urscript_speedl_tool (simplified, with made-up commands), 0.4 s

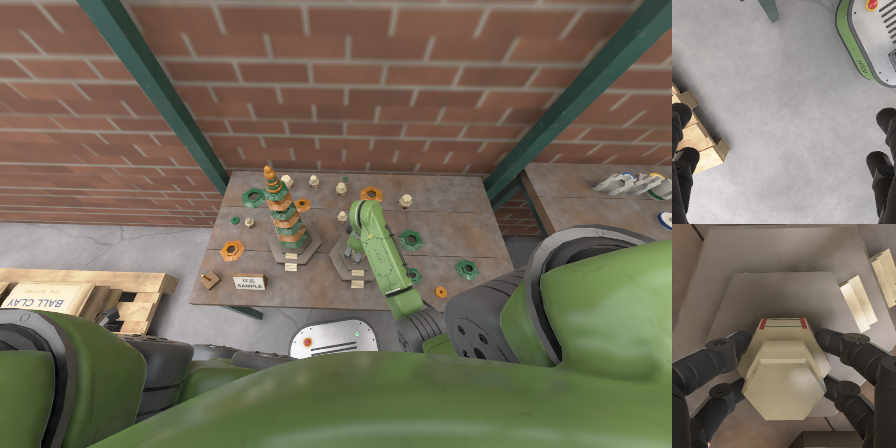R 81 761 311, 0 100 0, -52 0 -85, 42, tips 19 -29 146, 18 29 146, -18 28 146, -18 -28 146. L -517 640 -5, 0 100 1, 89 0 -46, 126, tips 18 74 147, 18 -74 147, -18 -74 147, -18 74 147. Base. Camera 829, 0 87 49, 100 0 0

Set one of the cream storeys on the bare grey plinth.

right: speedl(in_tool([0.000, 0.003, 0.013, 0.00, 0.00, 0.00]), a=5)
right: rq_move(201)
right: set_thumb([0.001, -0.020, 0.007])
right: set_index([0.000, 0.030, 0.012])
right: set_middle([0.000, 0.030, 0.012])
right: set_ring([0.000, -0.030, 0.012])
left: speedl(in_tool([0.000, 0.000, 0.000, 0.00, 0.00, 0.00]), a=5)
left: rq_move(5)
left: set_thumb([0.000, -0.015, 0.000])
left: set_index([0.000, 0.015, 0.000])
left: set_middle([0.000, 0.015, 0.000])
left: set_ring([0.000, -0.015, 0.000])
set_base([0.000, 0.000, 0.000])
